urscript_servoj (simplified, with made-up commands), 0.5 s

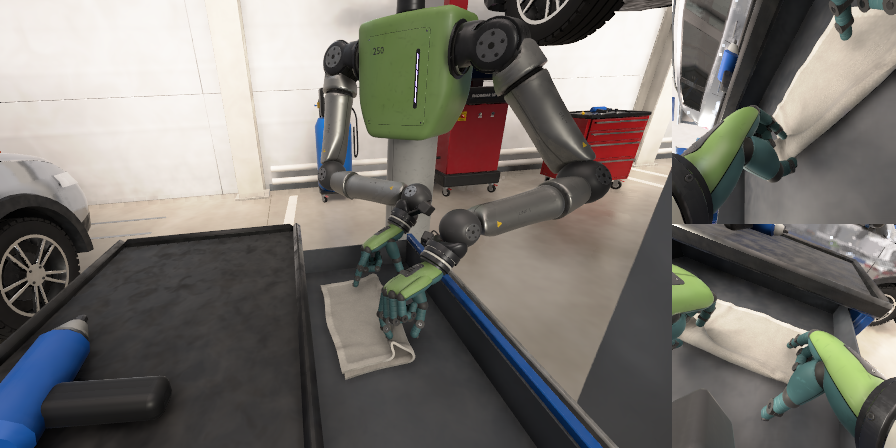R joints 19 -2 -81 88 -26 -98 125, 359 126 742, 28 25 -93, 75 -66 5, 72, tips 15 -13 123, 15 106 123, 7 43 74, -10 40 66, -22 39 58. L joints -4 39 -24 106 21 -40 -14, 473 252 742, 31 22 -93, -74 67 -9, 20, tips 15 -23 124, 15 -72 125, 6 -44 72, -10 -40 66, -22 -39 58. Camera 877 465 1163, -68 -62 -40, -66 75 -4
right: servoj([0.3271, -0.0417, -1.4179, 1.5439, -0.4598, -1.7179, 2.1812])
right: rq_move(63)
right: set_thumb([0.015, -0.013, 0.123])
right: set_index([0.015, 0.106, 0.123])
right: set_middle([0.007, 0.043, 0.074])
right: set_ring([-0.010, 0.040, 0.066])
right: set_little([-0.022, 0.039, 0.058])
left: servoj([-0.0619, 0.6729, -0.4129, 1.8535, 0.3746, -0.6977, -0.2495])
left: rq_move(202)
left: set_thumb([0.015, -0.023, 0.124])
left: set_index([0.015, -0.072, 0.125])
left: set_middle([0.006, -0.044, 0.072])
left: set_ring([-0.010, -0.040, 0.066])
left: set_little([-0.022, -0.039, 0.058])

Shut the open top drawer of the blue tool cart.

right: servoj([0.3440, -0.0192, -1.4051, 1.6240, -0.4582, -1.7519, 2.1319])
right: rq_move(62)
right: set_index([0.015, 0.107, 0.124])
right: set_middle([0.007, 0.044, 0.074])
right: set_ring([-0.010, 0.041, 0.066])
right: set_little([-0.021, 0.039, 0.060])
left: servoj([-0.0680, 0.6863, -0.3823, 1.9152, 0.3858, -0.7552, -0.2128])
left: rq_move(204)
left: set_index([0.015, -0.071, 0.125])
left: set_middle([0.006, -0.044, 0.074])
left: set_little([-0.022, -0.039, 0.059])
